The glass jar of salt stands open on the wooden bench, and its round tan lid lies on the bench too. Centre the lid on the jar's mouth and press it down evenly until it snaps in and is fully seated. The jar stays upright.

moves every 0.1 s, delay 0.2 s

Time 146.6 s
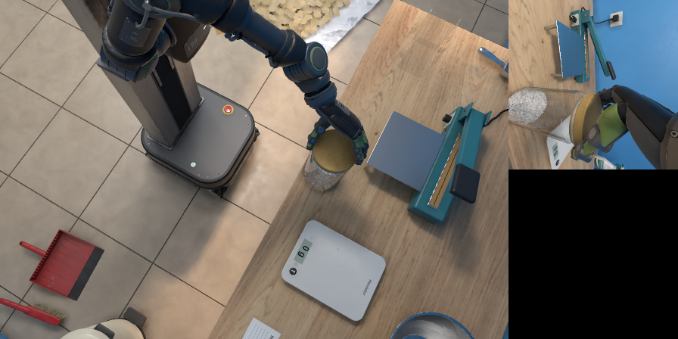C574 R550699317488577437598500481083t516493611i525606607m507603614r489596611l471594593e468615356

R501501503500500501500t500511500
R501502503501500501500
R501502502
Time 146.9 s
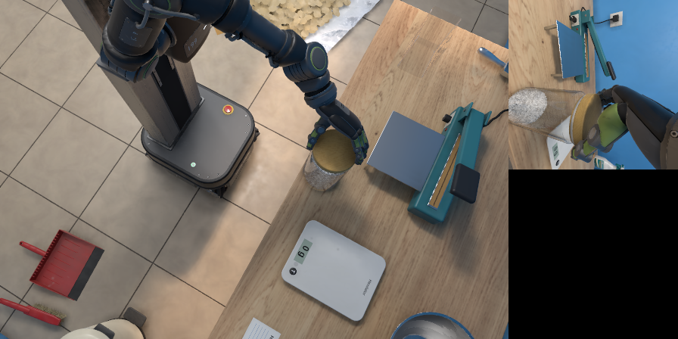C574 R550699318488577437598500481083t516493611i525606607m507603614r489596611l471594593e468615356

R500503501
R500504501
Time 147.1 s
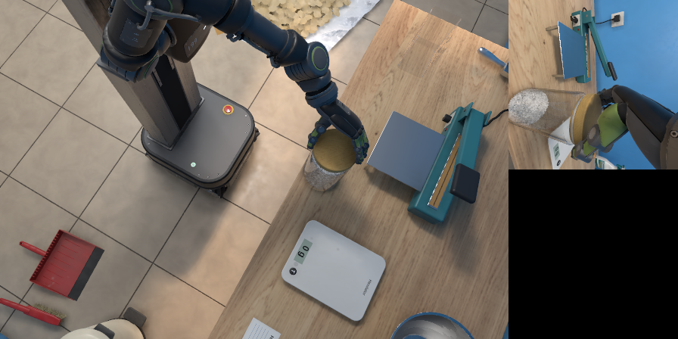C574 R551700318487577438598501481083t516493611i525606607m507603614r489596611l471594593e469616355

R499504501
R499503501e502501495
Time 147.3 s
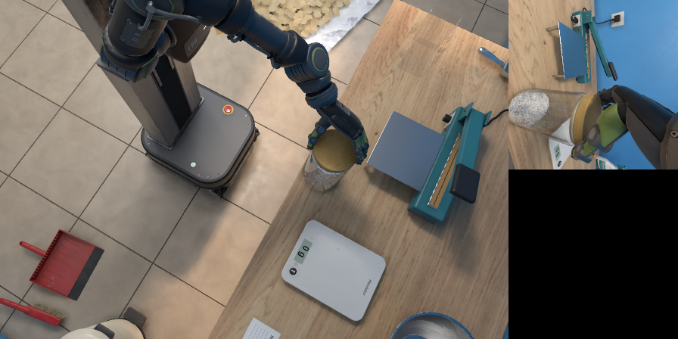C574 R551701318487578438598501481083t516493611i525606607m507603614r489596611l471594593e469616355

R500503501e501502491
R500503501e501502492
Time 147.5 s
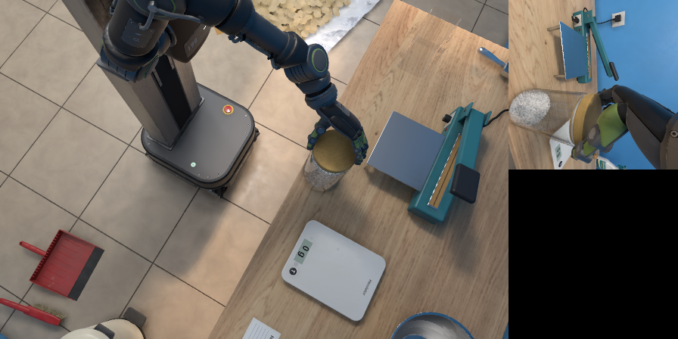C574 R551701318487578438598501481083t516493611i525606607m507603614r489596611l471594593e470616355

hold
hold
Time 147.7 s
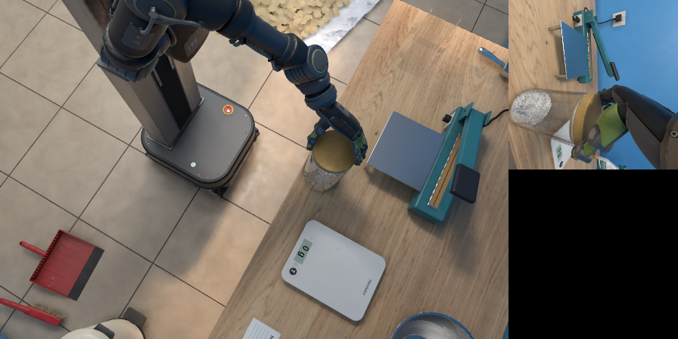C574 R551702318487577438598501481083t516493611i525606607m507603614r489596611l471594593e470617353

hold
R500501501t500505500i500494502m500499500
R500503500t499500500i500499500m500499500
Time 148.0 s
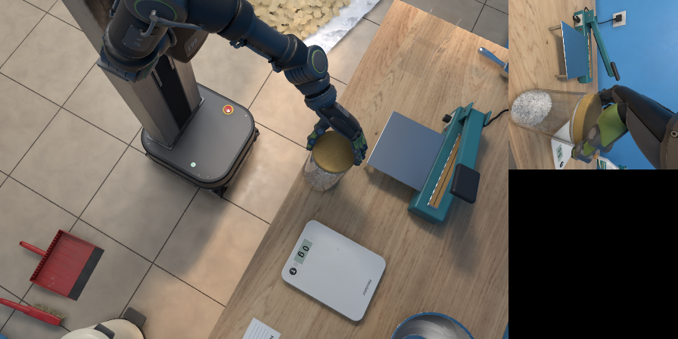C574 R551703318487577438598501481083t516493611i525606607m507603614r489596611l471594593e470617353

Rt500499499i500501499m500501499r500501500l500501500
Rt500498499i500502499m500502499r500502500l500501499
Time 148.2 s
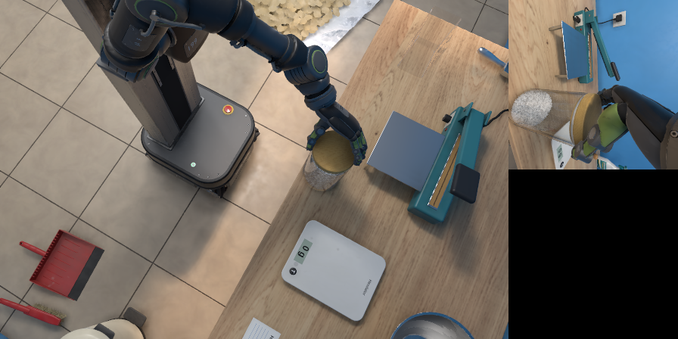C574 R551703318487578438598501481083t516493611i525607607m507603613r489596611l471594593e470617353

Rt500498498i500503498m500503498r500503500l500502499
Rt500497498i500503498m500503498r500501500l500503498
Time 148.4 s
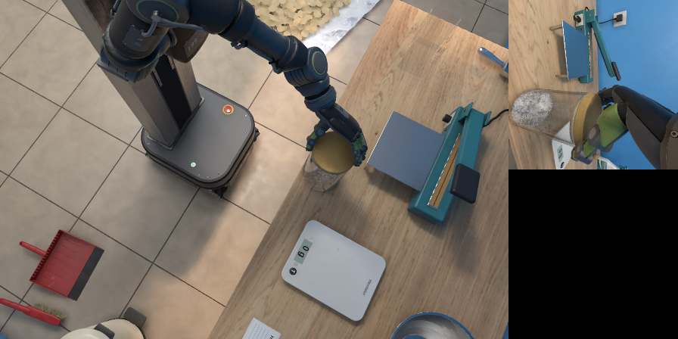C574 R551704318487577438598501481083t516492610i525607606m507604613r489597611l471594593e471617353

Rt500492498i500508494m500510494r500507497l498511493
Rt500494499i500506496r500514492l497513491
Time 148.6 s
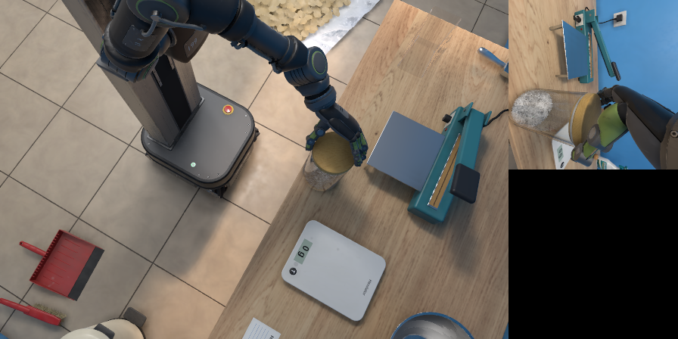C574 R551704318487577438598501481083t516491609i526609606m507606612r489599611l471594593e471617353

Rr500513493
Ri499500499r500507495
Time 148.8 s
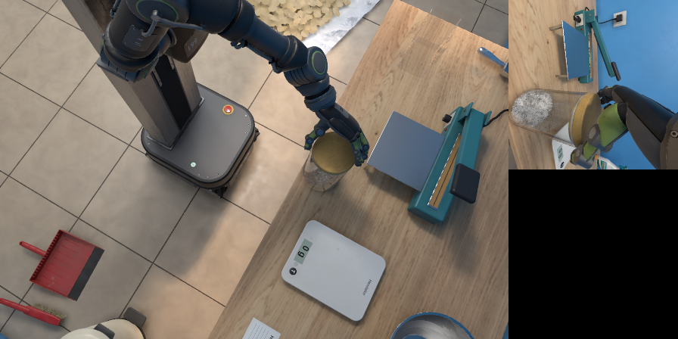C574 R551704318487577438598501481083t516486608i526612603m507611609r489602610l470599590e471617353

Rr500505496l499504497
R500498501
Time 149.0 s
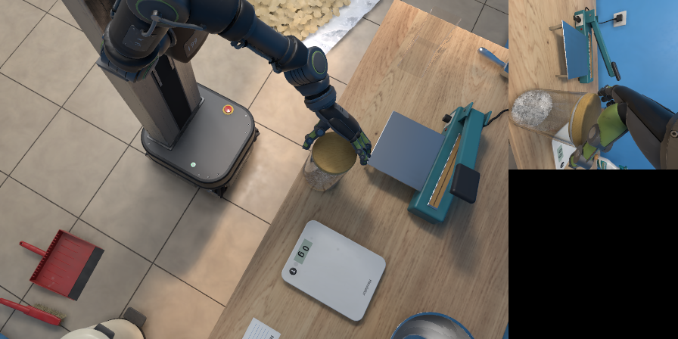C574 R551704318487577438598501481083t516484608i526615601m507615607r489611604l469606584e471617353

R500495501
R500492501
